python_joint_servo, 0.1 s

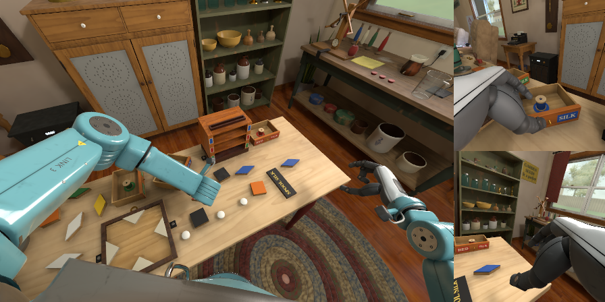R joints -14 25 14 125 35 -40 30, 452 -309 202, 51 43 -74, 85 -35 38, 41, tips 15 8 124, 15 85 125, 6 43 74. L joints 77 18 -128 94 -141 105 24, 461 244 81, 62 19 -77, 10 -98 -17, 27, tips 16 -18 125, 15 -76 125, 6 -44 74. Torso joints 379. Base. Camera 121 12 652, 64 10 -76, 15 -99 0
right.servo_j([-0.238, 0.432, 0.236, 2.177, 0.613, -0.701, 0.520])
right.gripper.move(0.041)
right.move_thumb(0.015, 0.008, 0.124)
right.move_index(0.015, 0.085, 0.125)
right.move_middle(0.006, 0.043, 0.074)
left.servo_j([1.336, 0.310, -2.241, 1.644, -2.461, 1.826, 0.426])
left.gripper.move(0.027)
left.move_thumb(0.016, -0.018, 0.125)
left.move_index(0.015, -0.076, 0.125)
left.move_middle(0.006, -0.044, 0.074)
torso.move(0.379)
base.move(0.000, 0.000, 0.000)

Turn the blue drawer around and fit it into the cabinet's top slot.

right.move_index(0.015, 0.086, 0.125)
right.move_middle(0.006, 0.044, 0.075)
left.servo_j([1.313, 0.293, -2.246, 1.565, -2.470, 1.776, 0.399])
left.gripper.move(0.018)
left.move_thumb(0.016, -0.025, 0.125)
left.move_index(0.015, -0.071, 0.125)
